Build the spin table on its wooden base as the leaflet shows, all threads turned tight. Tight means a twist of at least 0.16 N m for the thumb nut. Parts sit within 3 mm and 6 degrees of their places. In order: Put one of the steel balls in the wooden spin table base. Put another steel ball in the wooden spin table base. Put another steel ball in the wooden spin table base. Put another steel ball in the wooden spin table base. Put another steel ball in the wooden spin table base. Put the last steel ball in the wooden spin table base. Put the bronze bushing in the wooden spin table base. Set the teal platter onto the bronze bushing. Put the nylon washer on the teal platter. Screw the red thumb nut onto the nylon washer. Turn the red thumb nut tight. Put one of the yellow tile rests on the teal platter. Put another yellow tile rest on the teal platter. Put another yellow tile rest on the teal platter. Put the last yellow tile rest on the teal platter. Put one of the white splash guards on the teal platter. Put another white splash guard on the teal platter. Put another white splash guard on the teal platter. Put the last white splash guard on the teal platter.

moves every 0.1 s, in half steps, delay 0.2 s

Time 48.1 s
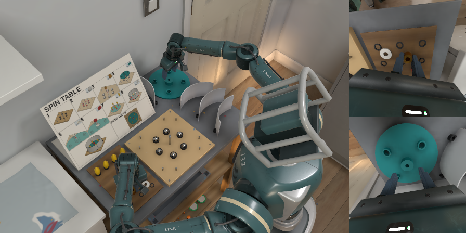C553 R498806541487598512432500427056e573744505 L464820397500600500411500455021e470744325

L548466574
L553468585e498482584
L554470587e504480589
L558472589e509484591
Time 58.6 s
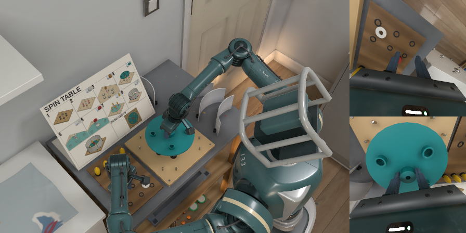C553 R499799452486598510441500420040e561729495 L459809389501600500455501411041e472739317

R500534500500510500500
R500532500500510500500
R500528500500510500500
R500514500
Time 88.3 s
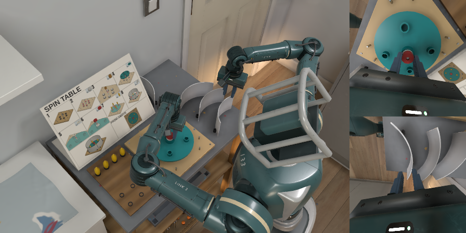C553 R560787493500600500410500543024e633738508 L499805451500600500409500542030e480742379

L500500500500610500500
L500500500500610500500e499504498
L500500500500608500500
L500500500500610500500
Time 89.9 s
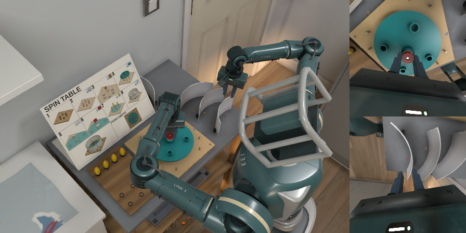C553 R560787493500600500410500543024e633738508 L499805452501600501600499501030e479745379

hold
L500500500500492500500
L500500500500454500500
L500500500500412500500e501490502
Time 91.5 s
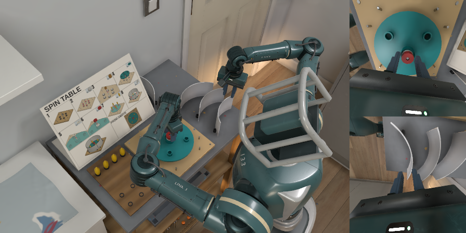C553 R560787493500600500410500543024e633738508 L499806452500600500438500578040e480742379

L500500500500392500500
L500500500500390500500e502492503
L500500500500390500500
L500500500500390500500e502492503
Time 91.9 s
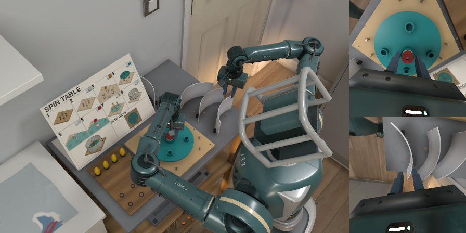C553 R560787493500600500410500543024e633738508 L499805452500600500400500506040e480742379

L500500500500392500500
L501500502500392500500e502490499
L501500502500390500500
L500498500500390500500
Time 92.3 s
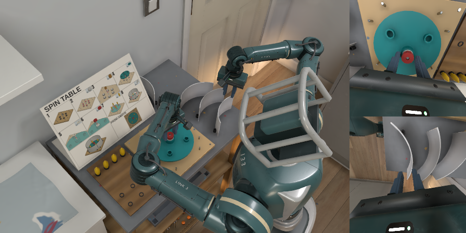C553 R560787493500600500410500543024e633738509 L499805452500600500429500430040e480740379

L499498498500390500500e500490496
L500500500500398500500
L500500500500438500500
L500500500500478500500
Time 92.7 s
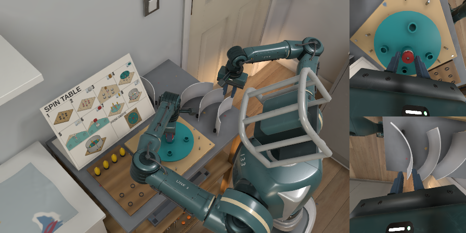C553 R560787493500600500410500543024e633738508 L499805452501600500504500400040e480738380

hold
hold
L500500500500502500461
hold
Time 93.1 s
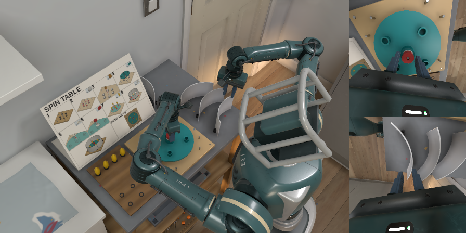C553 R560787493500600500410500543024e633738508 L499805452501600500533500405040e481738380

hold
hold
L500500500500508500500
L500502500500546500500
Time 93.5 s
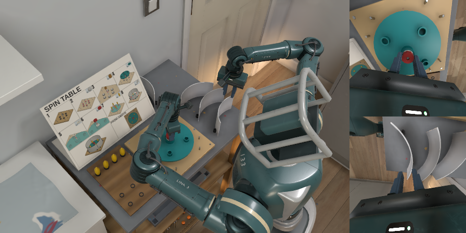C553 R560787493500600500410500543024e633738508 L499805452501600500532500405030e481738380

L500502500500588500500e499502498
L500502500500606500500
L500502500500610500500
L500502500502610499500
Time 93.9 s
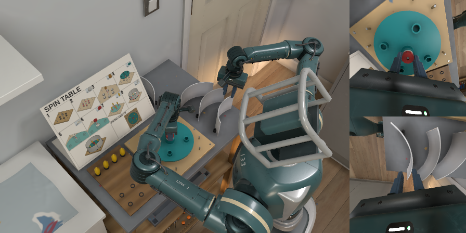C553 R560787493500600500410500543024e633738508 L499805452501600500498500400030e480738380

L500502500500608500500e499504498
L500502500500610500500
L500502500502610499500
L500502500500608500500e498506497
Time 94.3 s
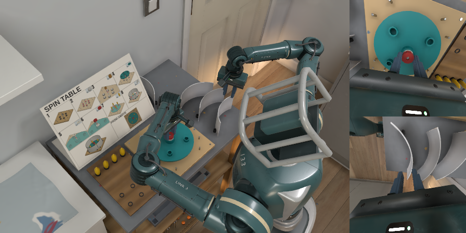C553 R560787493500600500410500543024e633738508 L499805452500600500424500435030e480740380

L500502500499610498500
L500502500499610498500
L500502500500610500500e499504498
L500502500500608500500
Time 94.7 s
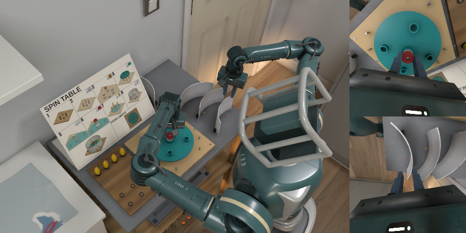C553 R560787493500600500410500543024e633738508 L499805452500600500401500512030e480742379

L500502500499608498500
L500502500499610498500e500502500
L500502500500610500500
L500502500500610500500
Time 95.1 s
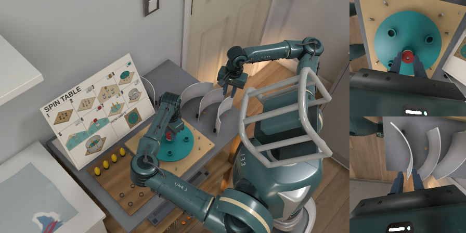C553 R560787493500600500410500543024e633738508 L499806452500600500443500582030e480743379

L500502500500610500500e499506498
L500502500500610500500
L500502500500610500500
L500502500500610500500e500502500
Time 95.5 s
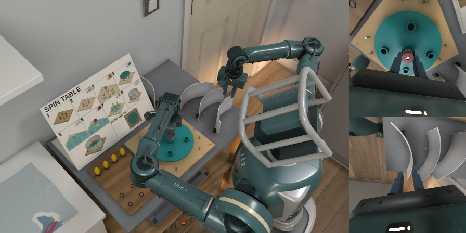C553 R560787493500600500410500543024e633738509 L499806452501600501523499597030e479744379

L500502500500610500500
L500502500500610500500
L500502500500602500500e501498502
L500502500500562500500
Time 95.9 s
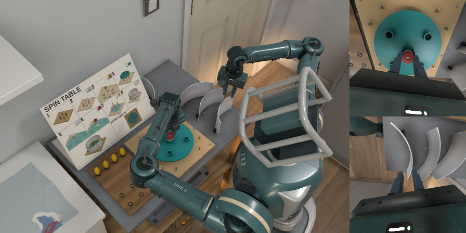C553 R560787493500600500410500543024e633738509 L499806452501600501588499548030e479745379

hold
L500502500500504500500
hold
hold
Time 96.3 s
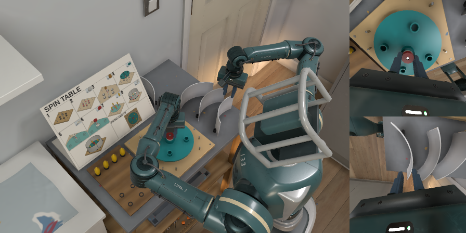C553 R560787493500600500410500543024e633738508 L499806452501600501600499501030e479744379

L500502500500498500510
hold
L500500500
hold
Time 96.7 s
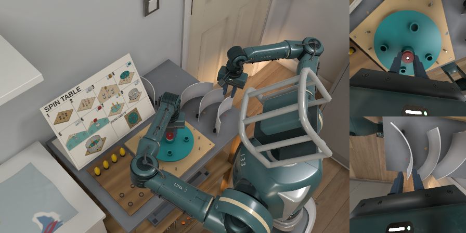C553 R560787493500600500410500543024e633738508 L499806452501600500600499501034e479745379

L500498500500492500500
L500498500500454500500
L498500501500412500500
L500500500500394500500
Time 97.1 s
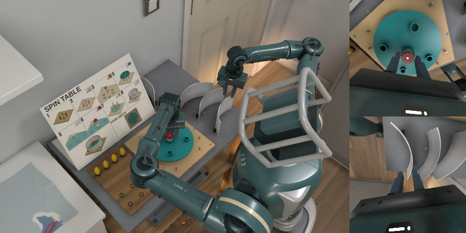C553 R560787493500600500410500543024e633738508 L499806452501600500600499503040e479745379

L500500500500392500500e500496500
L500500500500392500500
L500500500500390500500e501492502
L500502500500390500500
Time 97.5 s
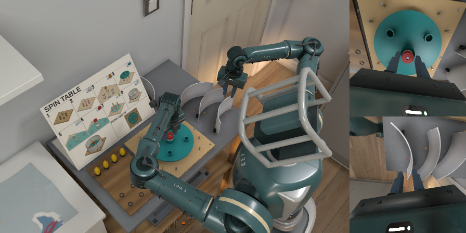C553 R560787493500600500410500543024e633738508 L499806452501600501572499570040e479745379

L500500500498390501500
L500500500500390500500e501496502
L500500500500392500500
L500500500500390500500e502492503
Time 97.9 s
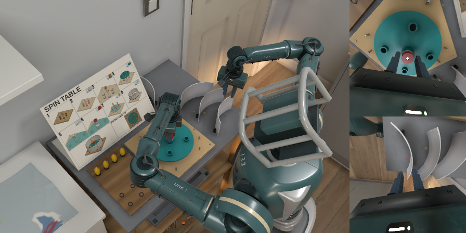C553 R560787493500600500410500543024e633738508 L499806452500600500495500600040e480744379

L500500500500390500500
L500500500500390500500
L500500500500390500500e501496502
L500500500500390500500
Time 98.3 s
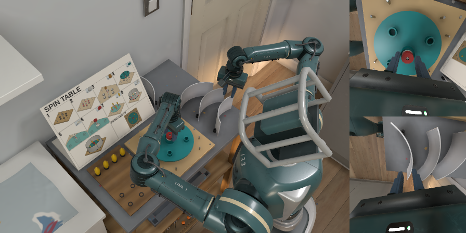C553 R560787493500600500410500543024e633738508 L499806452500600500423500563040e480742379

L500500500500392500500e501494502
L500500500500390500500
L500500500500390500500e501490497
L502500499500392500500
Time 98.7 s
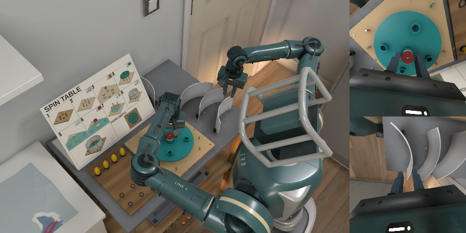C553 R560787493500600500410500543024e633738508 L499806452500600500401500485040e480742379

L501498502500392500500
L501500502500390500500e501492497
L500500500500390500500
L500500500500392500500
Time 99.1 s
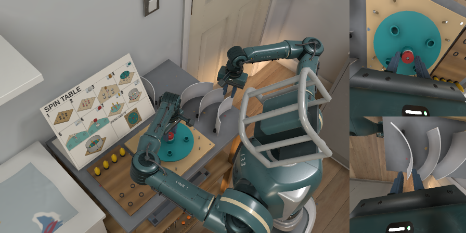C553 R560787493500600500410500543024e633738508 L499806452501600500445500417040e480740380

L500500500500398500500e501488497
L500500500500438500500
L500500500500480500500
hold
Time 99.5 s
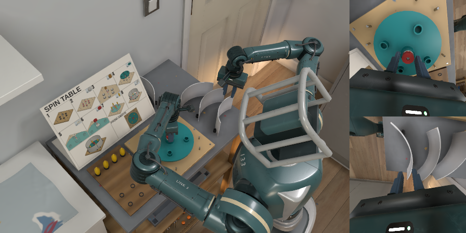C553 R560787493500600500410500543024e633738508 L499806452501600500523500403040e480738380

hold
L500500500500500500461
hold
hold
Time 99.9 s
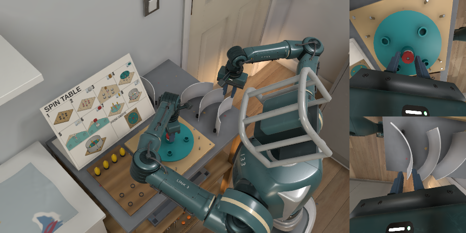C553 R560787493500600500410500543024e633738508 L499806452501600500532500405040e481738380

hold
L500500500500508500500
L500500500500546500500
L500500500500588500500
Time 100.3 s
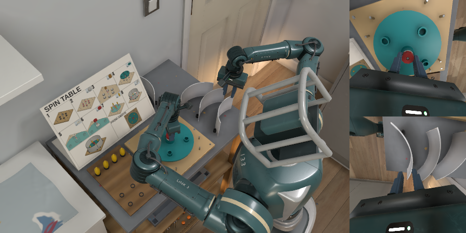C553 R560787493500600500410500543024e633738508 L499806452501600500531500405030e481738380

L500500500502606499500e498504497
L500500500502610499500
L500500500500612500500
L500500500500612500500
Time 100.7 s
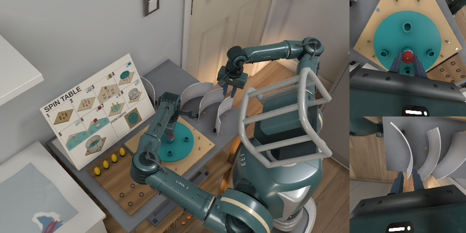C553 R560787493500600500410500543024e633738508 L499806452501600500467500406030e480739379

L500500500500610500500e499502498
L500500500502610499500
L500500500500610500500
L500500500500610500500e499504498
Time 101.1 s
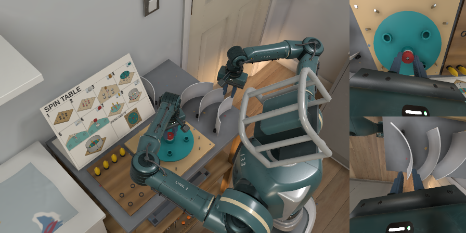C553 R560787493500600500410500543024e633738508 L499806452500600500407500462030e480741379

L500500500499612498500
L500500500500612500500
L500500500500610500500e499504498
L500500500499610498500
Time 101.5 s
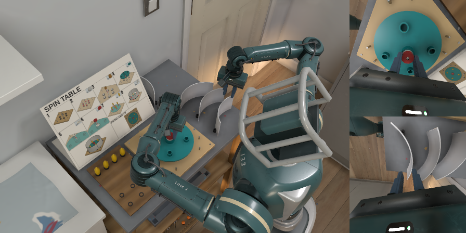C553 R560787493500600500410500543024e633738508 L499806452500600500410500545030e480742379

L500500500499610498500
L500500500500612500500e500498500
L500500500500610500500
L500500500499610498500
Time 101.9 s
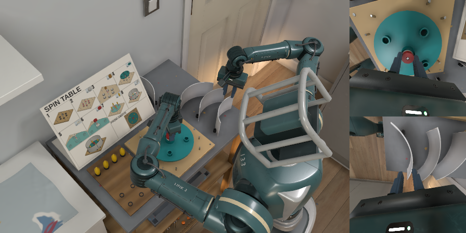C553 R560787493500600500410500543024e633738508 L499806452500600501474500597030e480744379

L500500500499610498500
L500500500500606500500e500502500
L500500500500584500500
L500500500500560500500
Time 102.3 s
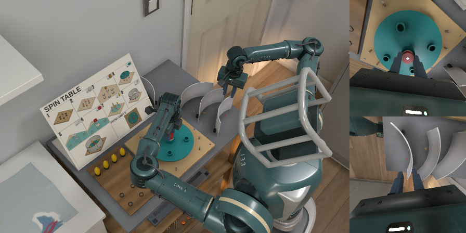C553 R560787493500600500410500543024e633738508 L499806452501600501554499584030e479745379

L500500500500538500500
L500500500500524500500
hold
hold
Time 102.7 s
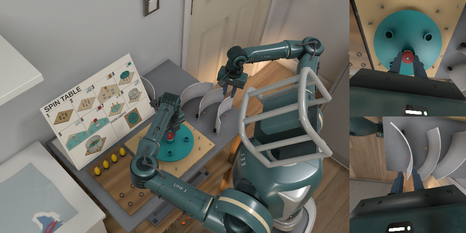C553 R560787493500600500410500543024e633738509 L499806452501600501582499557030e479745379

L500500500500504500510
hold
hold
hold
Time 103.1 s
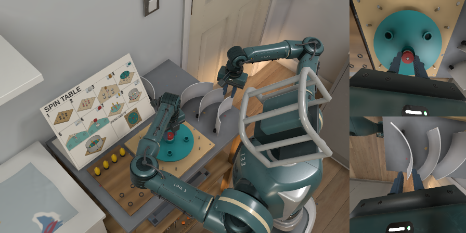C553 R560787493500600500410500543024e633738508 L499806452501600501584499555037e479745379

L499496498
L494482499500498500500
L486468497500494500491
L466474491500482500500e492480484
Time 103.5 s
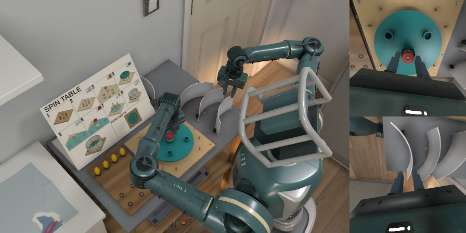C553 R560787493500600500410500543024e633738508 L499805451501600501584499554040e479745379

L444486486500470500500
L433498483500466500500
L432504481500464500500
L432506481498464501500
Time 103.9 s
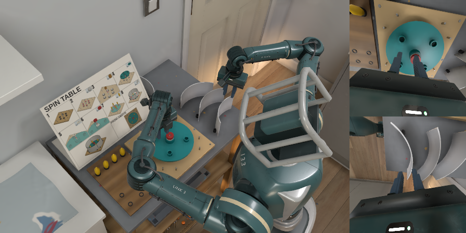C553 R560787493500600500410500543024e633738508 L489801449501600501574499567031e478742375

L432506481498464501500
L430506482500464500500
L432504481500464500500
L432504481500464500500
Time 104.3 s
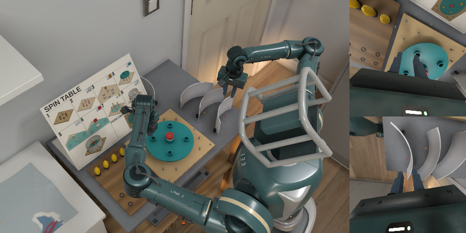C553 R560787493500600500410500543024e633738508 L474802445500600500553500585031e475743370

L433504483500464500500e496500490
L436508484501466502500e497498495
L441512485501470502500
L458516489500480500500
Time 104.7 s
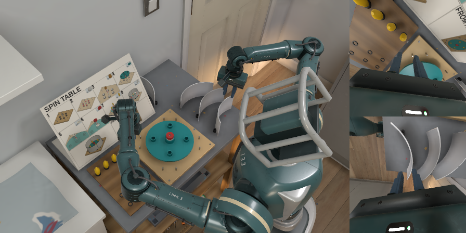C553 R560787493500600500410500543024e633738508 L459803441501600500527500596031e474744367

L475520494500488500500
L490514499
hold
L500500500
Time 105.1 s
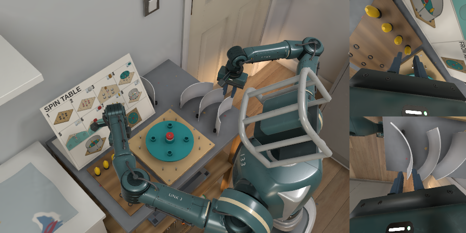C553 R560787493500600500410500543024e633738508 L450807438500600500513500599031e474746367

hold
L500504500
L500522500
L500540500
L500544500
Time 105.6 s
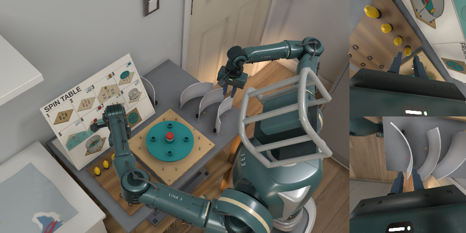C553 R560787493500600500410500543024e633738508 L450808438500600501513499599031e474746367

L500540500
L500522500
hold
hold
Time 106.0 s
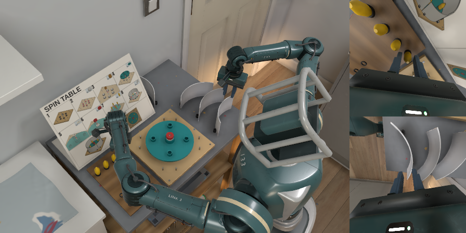C553 R560787493500600500410500543024e633738508 L450817438500600500514500599031e474751368

L500500500500500500469
hold
L500500500
hold
L500496500
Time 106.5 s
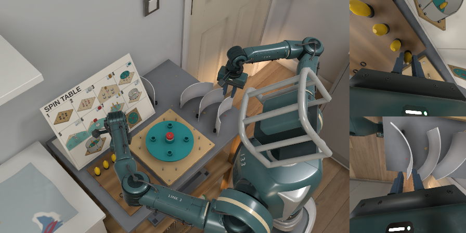C553 R560787493500600500410500543024e633738508 L450817438500600500514500599019e474751368

L500476500
L506456501
Re500498500 L531448511e501466502
L558450525
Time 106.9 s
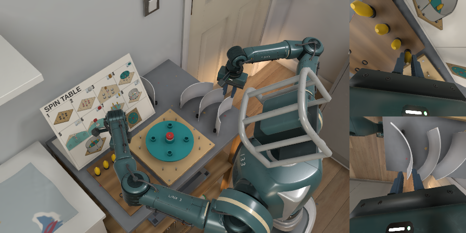C553 R560787493500600500410500543024e633738508 L450813438500600500514500599018e474750367

L579464533
L589478537
L589486537
L582490534
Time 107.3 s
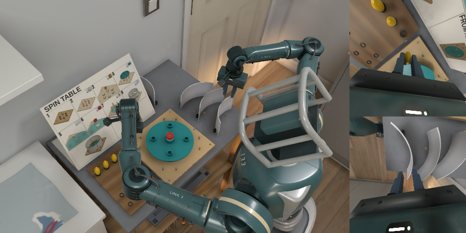C553 R560787493500600500410500543024e633738508 L464804444500600500513500599018e475744369

L561496526e513492525
L538502516
L519502507
hold
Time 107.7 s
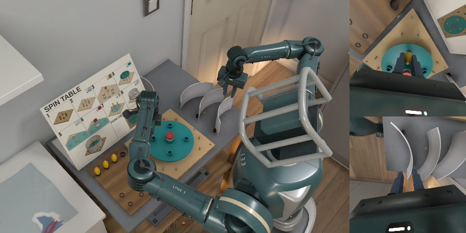C553 R560787493500600500410500543024e633738508 L480802451500600500513500599018e477743375

hold
hold
L500508500
L500514500498496501500
L498516501498484501500
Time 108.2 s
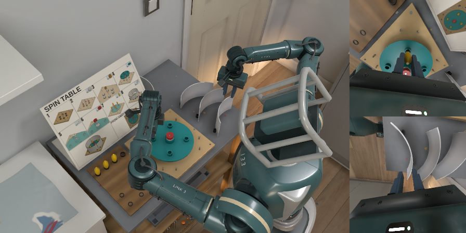C553 R560787493500600500410500543024e633738508 L482803452501600501513499599018e478743376

L498516501500470500500
L500518500500464500500
L500518500500466500500
L500512500500480500500
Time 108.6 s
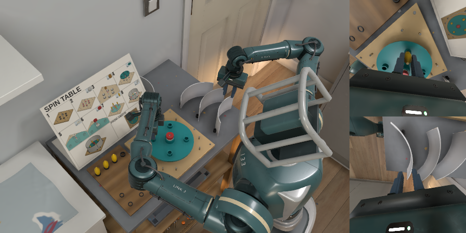C553 R560787493500600500410500543024e633738508 L481806452500600500501500600018e478745377

hold
hold
L500502500500500500513
hold
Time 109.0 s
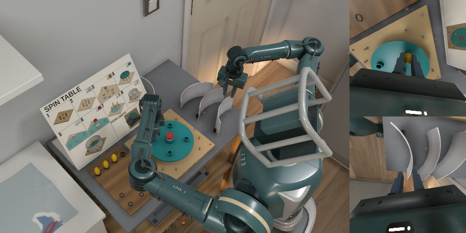C553 R560787493500600500410500543024e633738508 L481808452500600500485500599018e478746377

hold
hold
L500496500
L500476500
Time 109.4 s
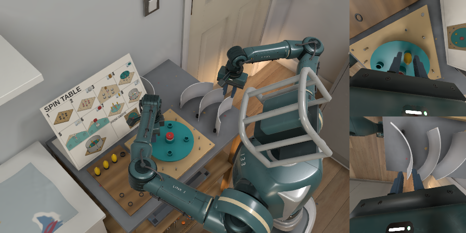C553 R560787493500600500410500543024e633738508 L481809452500600500485500599031e478746377

L496458498
L473456486e494470487
L444464471
L424484460
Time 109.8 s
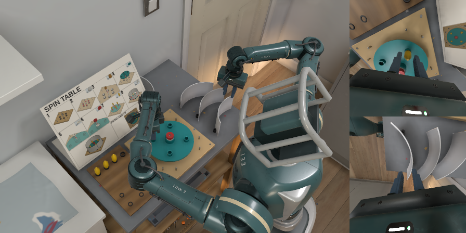C553 R560787493500600500410500543024e633738508 L481803451500600500485500599031e478744377

L415504454
L411514452
L409514453
L416518456e490506473
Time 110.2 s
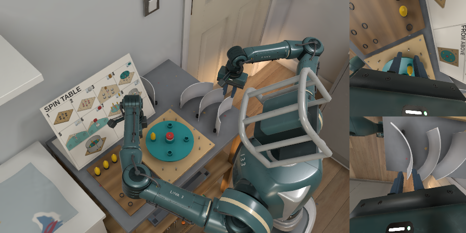C553 R560787493500600500410500543024e633738508 L463800442500600500485500599031e475742369

L425522459
L445522473501500502500
L469522484
L487514494
